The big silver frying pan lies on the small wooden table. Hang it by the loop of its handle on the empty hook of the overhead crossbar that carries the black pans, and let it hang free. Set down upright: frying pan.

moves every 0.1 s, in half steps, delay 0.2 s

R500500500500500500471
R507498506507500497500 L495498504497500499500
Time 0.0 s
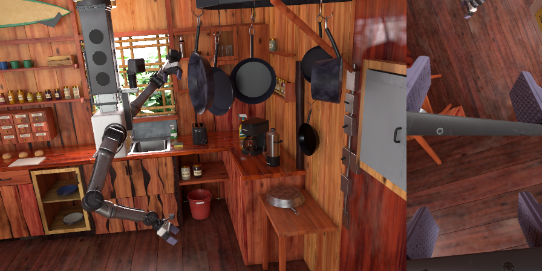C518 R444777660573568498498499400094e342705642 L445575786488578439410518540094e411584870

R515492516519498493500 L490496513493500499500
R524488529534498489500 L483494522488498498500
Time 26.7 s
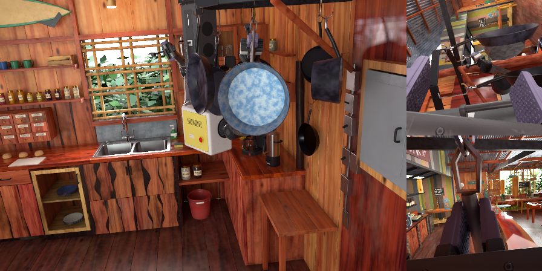C518 R551513605499454411401491506016e583606668 L444530773507503400537593505094e466571884

hold
hold
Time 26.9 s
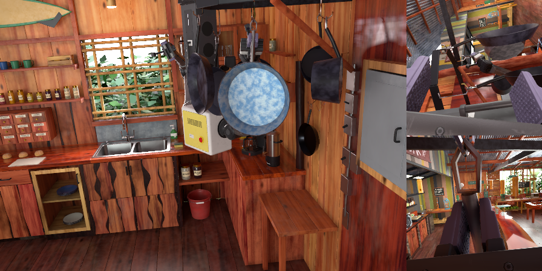C518 R551513605499454411401490506016e584606668 L444530773507503400537593505094e466571884

hold
hold
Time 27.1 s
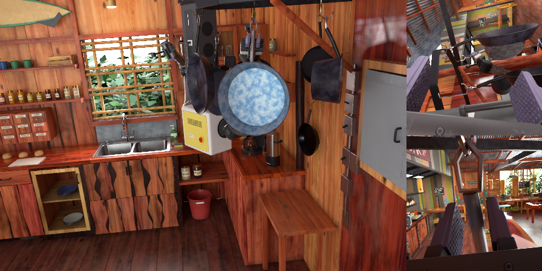C518 R551513605499455411401490506034e584606668 L444530773507503400537593505094e466571884

R500502500500498500510
R499508513
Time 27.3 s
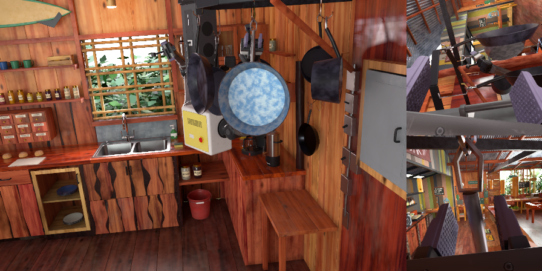C518 R551513605499455411401490506045e584606668 L444530773507503400537593505094e466571884

R499516530500500500511
R501522556
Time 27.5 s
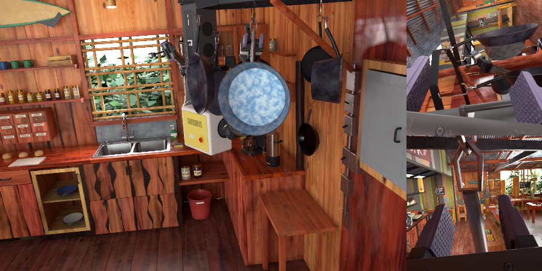C518 R551514606500454411401490505055e584606668 L444530773507503400537593505094e466571884

R503524572500500500511
R505514584e523516508
